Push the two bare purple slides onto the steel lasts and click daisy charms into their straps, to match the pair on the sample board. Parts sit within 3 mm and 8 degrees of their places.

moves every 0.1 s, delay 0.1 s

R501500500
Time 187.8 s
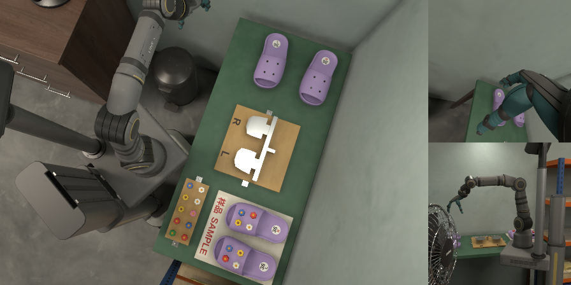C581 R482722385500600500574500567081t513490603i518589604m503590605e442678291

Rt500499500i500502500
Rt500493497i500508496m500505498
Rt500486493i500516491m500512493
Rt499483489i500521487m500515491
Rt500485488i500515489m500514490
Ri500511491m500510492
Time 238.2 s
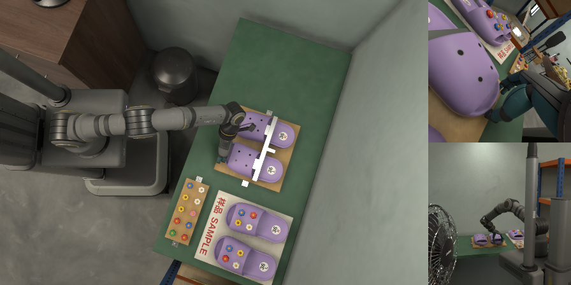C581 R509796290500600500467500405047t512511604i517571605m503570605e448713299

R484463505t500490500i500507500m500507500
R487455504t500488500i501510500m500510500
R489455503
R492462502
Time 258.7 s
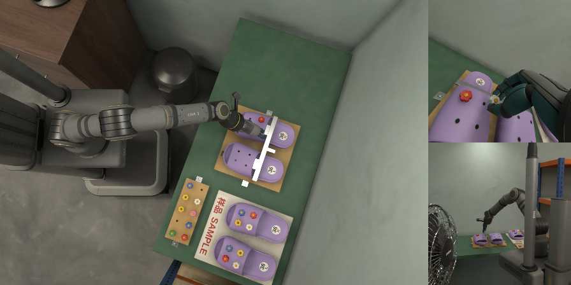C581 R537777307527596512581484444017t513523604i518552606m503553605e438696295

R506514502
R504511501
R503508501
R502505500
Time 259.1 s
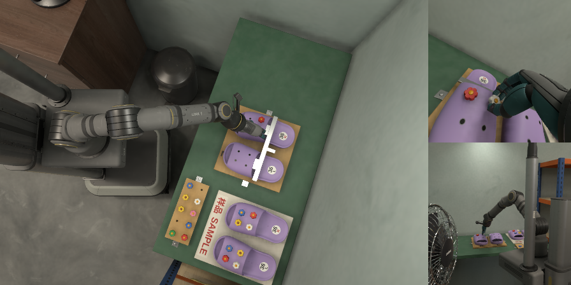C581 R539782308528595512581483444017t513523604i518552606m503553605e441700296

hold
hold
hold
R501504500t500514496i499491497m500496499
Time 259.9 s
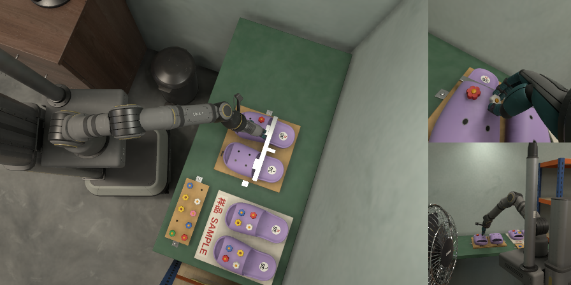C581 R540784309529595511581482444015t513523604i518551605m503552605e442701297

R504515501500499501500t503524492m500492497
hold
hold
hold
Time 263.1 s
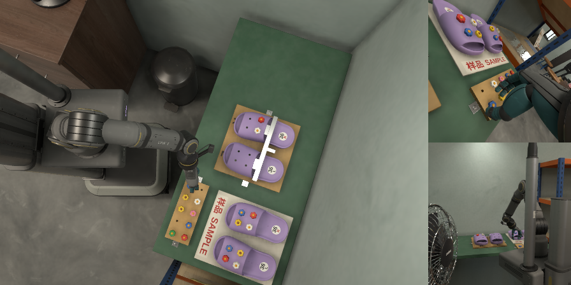C581 R481787262504600499497499400035t513515604i517563605m503563605e423683289

R483520487501511503500
R490511493501507502500
hold
hold
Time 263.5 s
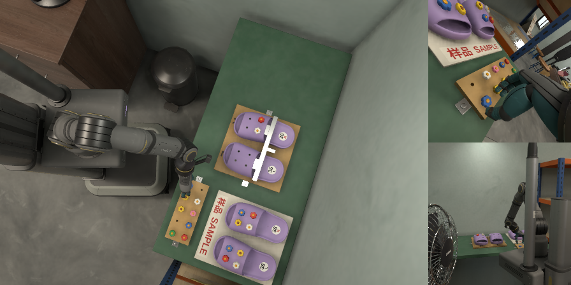C581 R475793258500600500484500401035t513515604i517563605m503563605e427686286

R500500499
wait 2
R502506499
R503513498500499500500
R504518497
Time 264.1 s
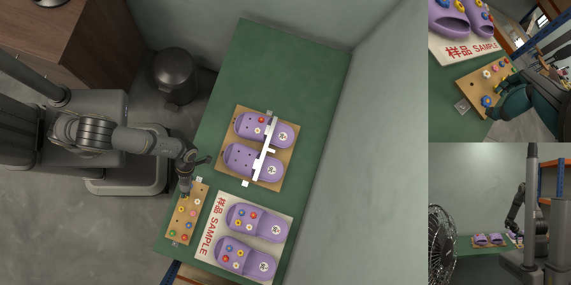C581 R475794257500600500484500401035t513515604i517563605m503563605e427686286

R504518497
R502513498
hold
Rm501501501
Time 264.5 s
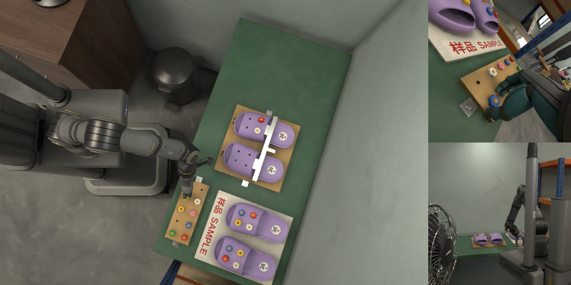C581 R476800256500600500485500401035t513515604i517563605m503562605e431690285

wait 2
Rt500505500i500495500m500496500
Rm500495500
hold
Rt500505500i500494500m500495500
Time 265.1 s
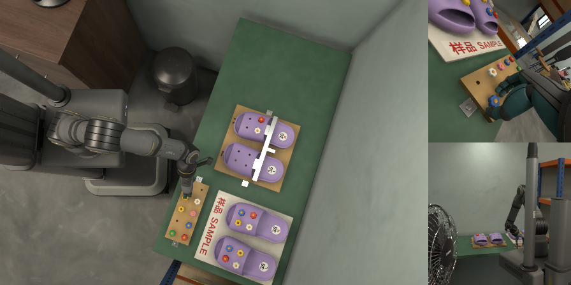C581 R476800256500600499485499401031t513516604i517562606m504560605e431690286

Rt500505500i500494500m500495500
Rt500505500i500494500m500495500
Rt500505500i500493499m500495500
Rt500500499i500492499m500495500
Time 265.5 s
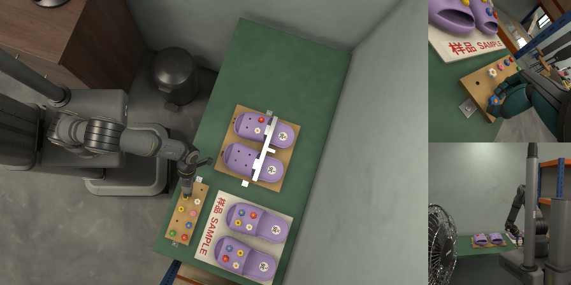C581 R476799256500600499485499401023t513520605i517559606m504554605e431690286

Ri500492499m500499500
Rt500499500i500494500
Rt500505500i500499500m500499500
Rt501510499i500498499m500498499
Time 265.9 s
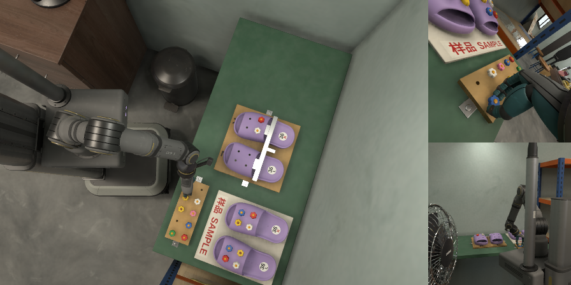C581 R476800256500600499485499401020t513519604i517552606m504552605e431690285

Rt501514497i500495498m500496499
Ri500494498m500496498
R500496500i500493498m500494498e497498496
R500486500
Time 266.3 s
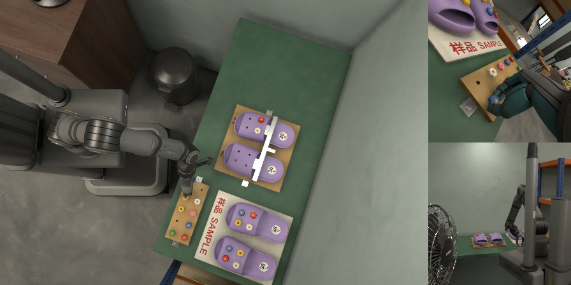C581 R476800256500600500485500401017t513522604i518552605m503552605e431690286

R503475503499497500500
R507467509498493500500
R516462519497487500500
R524459529495481500500
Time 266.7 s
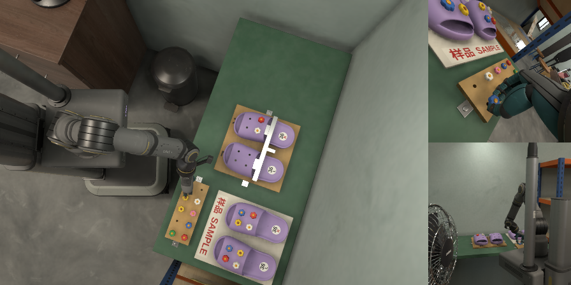C581 R477793257500600499488499401017t513522604i518552605m503551605e427686286

R531462538494476500500
R536469545493472500500
R540478550493471500500
R542487552493472500500
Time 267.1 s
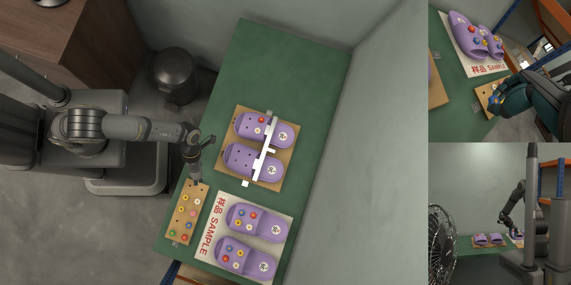C581 R487780269501600493513492401017t513522604i518552605m503551605e423682292

R543493553493473500500
R543497554494473499500
R543499554494472499500e518515512
R543500553494472499500e519517512
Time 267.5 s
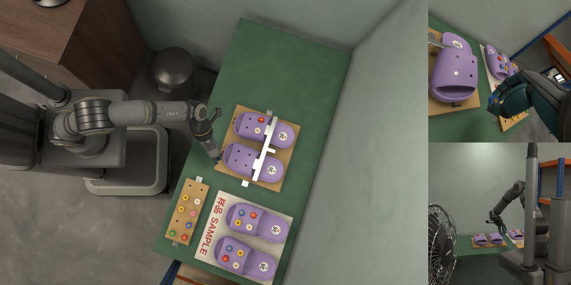C581 R501777287505599485545485412017t513522604i518552605m503551605e427685297

R543502553493472499500e520519513
R543503553493472499500
R541505553494473499500
R539506550494474499500
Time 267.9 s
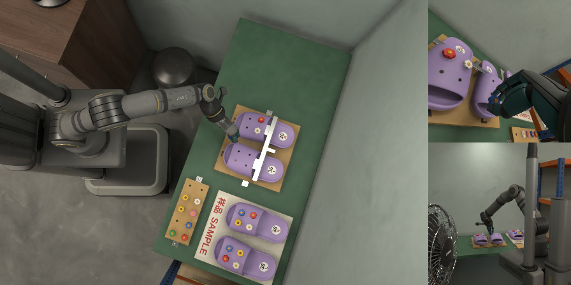C581 R516777305511597480571478433017t513522604i518552605m503551605e434691302

R535505543495478499500
R528504533496482499500
R518503521498488500500
R509501510
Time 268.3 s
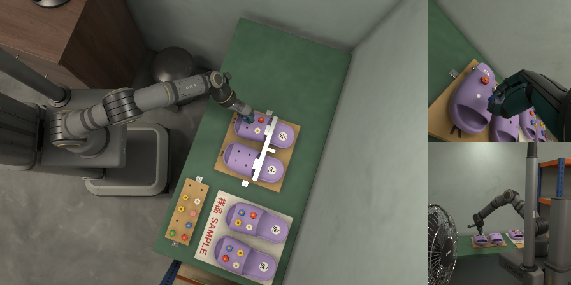C581 R529779320517596477586474456017t513522604i518552605m503551605e439698307

hold
R501500500500499499500
hold
hold
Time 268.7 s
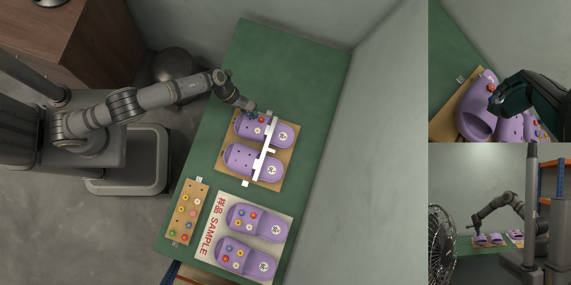C581 R531779323518596477588474461017t513522604i518552605m503551605e440700308

hold
R502507497
R504514495501501500500
R505517495
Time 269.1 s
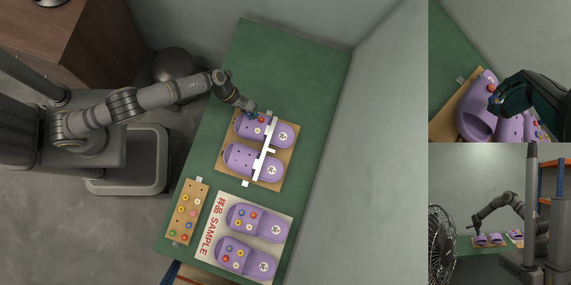C581 R531779323519595477588473461017t513522604i518552605m503551605e440700308

R504514496
R503510497
R502508497
hold
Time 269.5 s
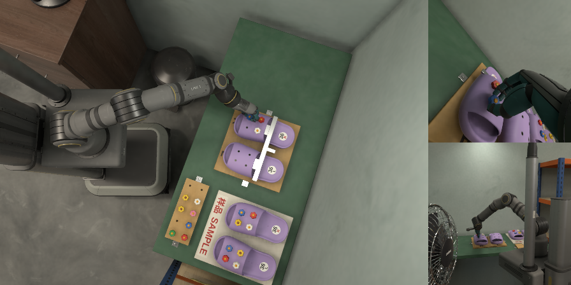C581 R533785322518596477588474460017t513522604i518552605m503551605e442704308

hold
R500500499
hold
hold
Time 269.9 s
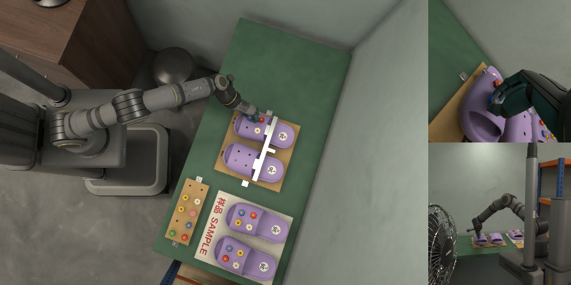C581 R533786321518596477588474460017t513522604i518552605m503551605e443704308

R501504499t500518495i499489496m501492497
R501507498t501524492i499485494m501490496
R502509497t501525491
R502511497t502525491
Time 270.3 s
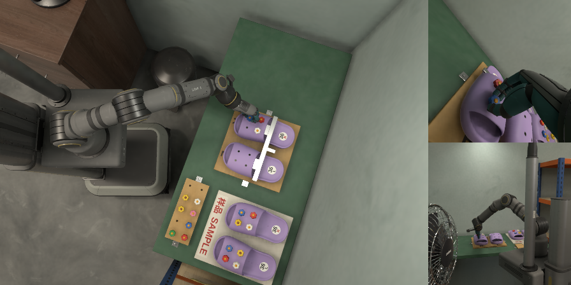C581 R533786321519596477588473460016t513522604i518551605m503551605e443705308

R502512497
R502513496
R502513497
hold
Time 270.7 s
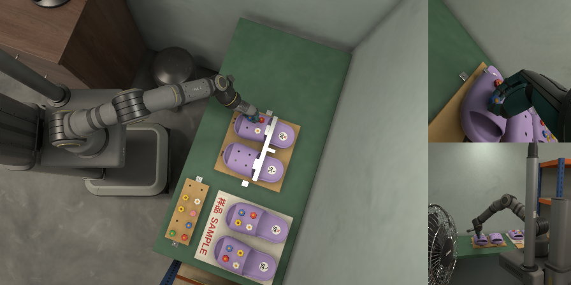C581 R533787321519595477588473460015t513523604i518551605m503550605e443705308

hold
hold
R502509496t501513497i499493498m500495499
R502506497t500501500i500500501m500500501
R501503497t500499500i500501500m500501500
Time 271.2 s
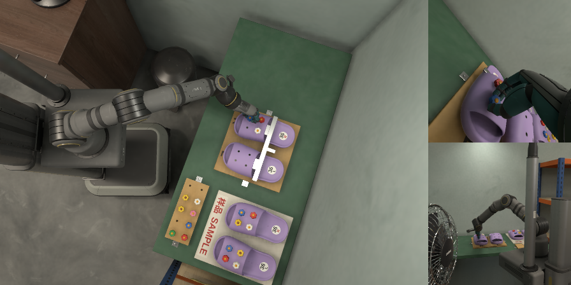C581 R534787321519596478588473460016t513522604i518551605m503551605e444706308

R501499498t500499500i500502500m500502500
R500497499t500498500i500502500m500503500
R499494500t500498500i500503500m500503500
R497486502t500492500i500509500m500511500
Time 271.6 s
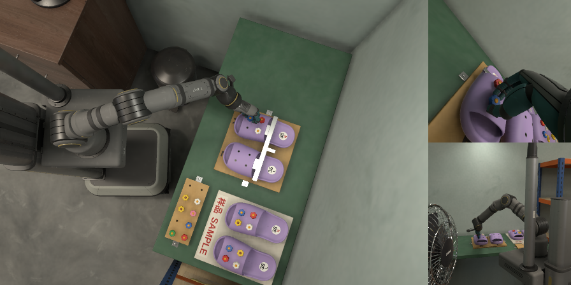C581 R534787321518596477588474460021t513519604i518553605m503553606e443705308

R494478502500501500500t500492500i500509500e493487495
R485474491502507500500t500495500
R475476477503513501500t500501500
R467482462505519501500i500502500
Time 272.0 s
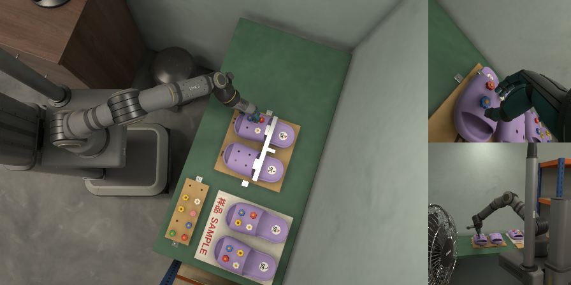C581 R531780320518596478586474456037t513513604i518562605m503563606e441701307

R462490453505522501500
R461495447506524500500
R460497445505524500500
R460498445506524500500
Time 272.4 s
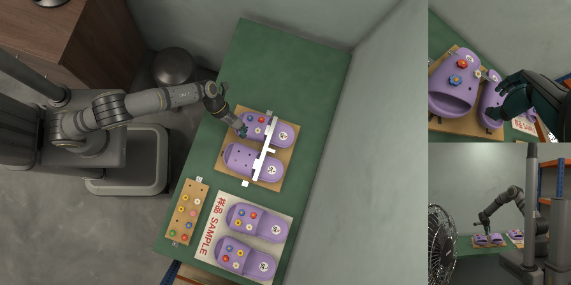C581 R518776305512597480572478435035t513515604i518563605m503564606e434692302

R459499446506524501500
R459500445506525501500
R460501445506525501500
R460502445506525501500
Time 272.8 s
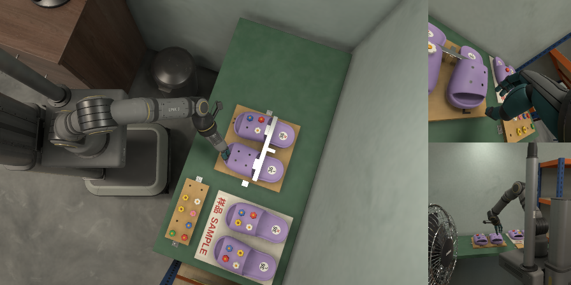C581 R504776287507599484551483416035t513515604i518563605m503564606e427685297

R460503445506525501500e485491483
R460506446506525501500
R460511447506525501500
R461518449506525501500
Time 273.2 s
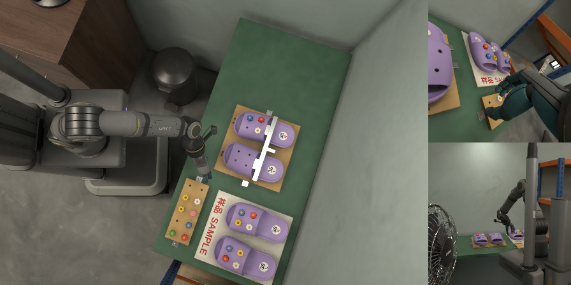C581 R490777269503599490525490404035t513515604i518563605m503564606e422681292

R462524452506525501500
R465530457505524501500
R470533463505522500500
R477530471504518500500
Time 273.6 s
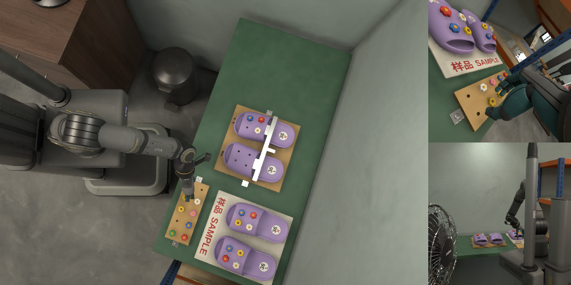C581 R477786253501600497496497400035t513515604i518563605m503564606e421682287

R483523480503513500500
R490513488
hold
R499502498500501500500
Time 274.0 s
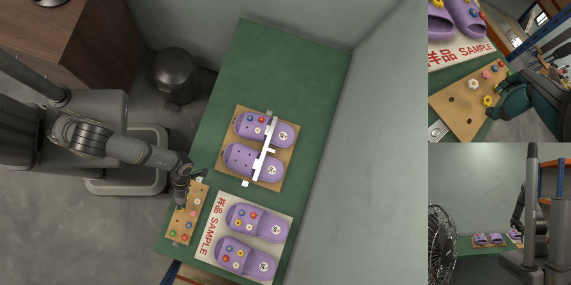C581 R471793246501600500481500402035t513515604i518563605m503564606e425685283

R500500500
hold
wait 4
R501500501
hold
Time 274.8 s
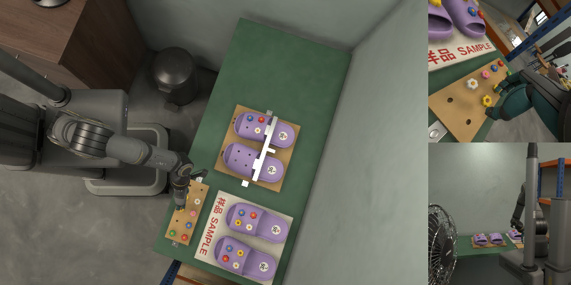C581 R471793246501600500481500402035t513515604i518563605m503564606e425686282

hold
R500500500
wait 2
R501506498
R502512497500500501500
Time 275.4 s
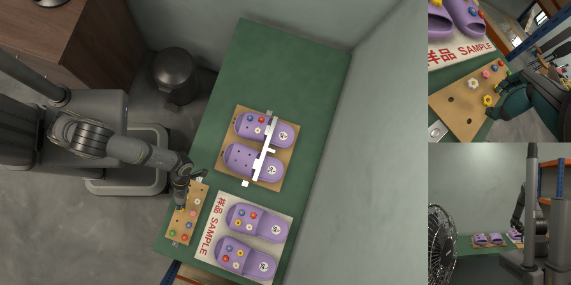C581 R471794247501600500481500402035t513515604i518563605m503564606e425686283

R503517496
R504517496
R503512497
hold
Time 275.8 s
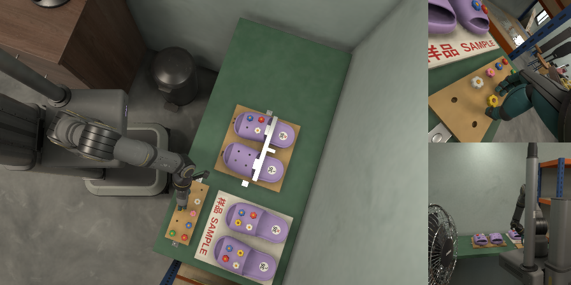C581 R472799245500600500481500402035t513515604i518563605m503564606e428689281

hold
hold
Rt500505500i500495500m500495500
hold
Rt500505500i500495500m500495500
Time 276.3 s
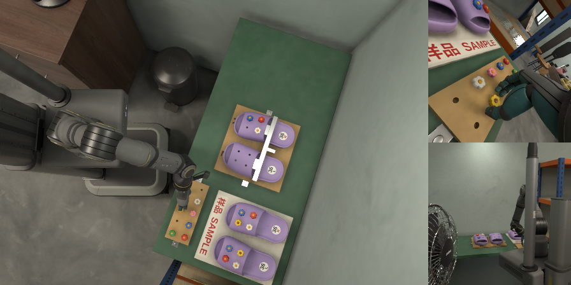C581 R472800245500600500481500402032t513517605i518562605m503561605e429690281

Rt500505500i500494500m500495500
Ri500494500m500495500
Rt500504500i500494500m500495500
Rt500499500i500493500m500495500
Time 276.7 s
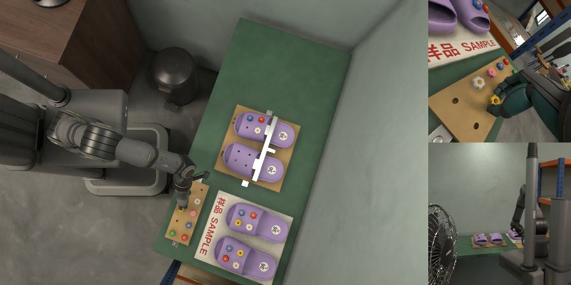C581 R472799245500600500481500402022t513521605i518558606m503555605e429690281

Ri500493500m500495500
Ri500492500m500500499
Ri500491499
Ri499491499
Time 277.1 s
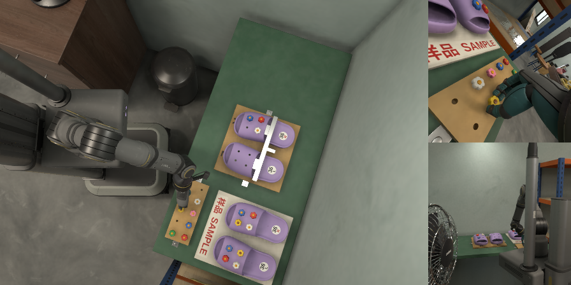C581 R472799245500600500481500402020t513519605i518552607m503552605e429690281

Rt500503500
Rt500508499i499494498m500498500
Rt501512498i499493497m500497500
Rt501515496i499491496m500496499
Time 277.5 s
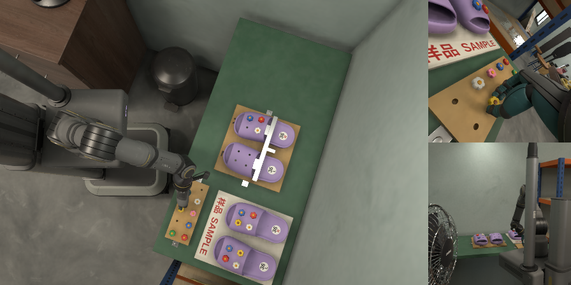C581 R473799245500600500481500402018t513520605i518549607m503552605e429690281

Rt501513497
R500496500t501513497i500489496m501496499
R499486500
R502475503500498500500
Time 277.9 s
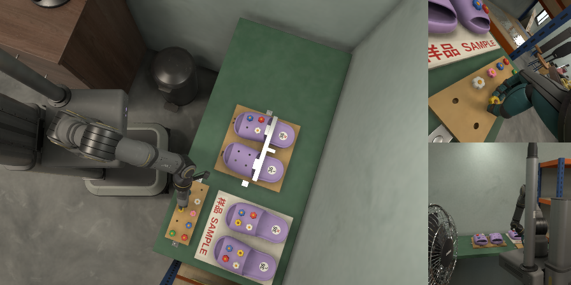C581 R473799245500600500481500402017t513521605i518550606m503552605e429690281

R507467509500494499500e480482505
R515463519499488497500
R523460528498481496500
R530462537498476495500
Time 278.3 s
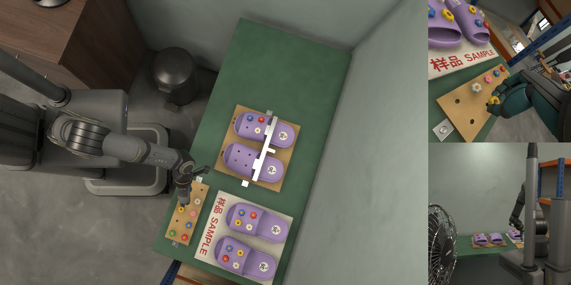C581 R476788249502600499490500401017t513521605i519549606m504552605e423684283

R535469544498473494500
R539478548498472494500
R541487551498472494500
R543492552498473494500
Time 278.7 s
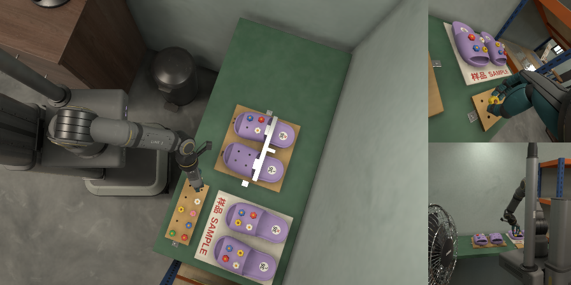C581 R488778264509600498521496402017t513521605i519549606m504552605e418679289

R543496553499474494500
R543499553499474494500t503513497m500495498
R542501552499473494500
R542502552498473493500e518512505
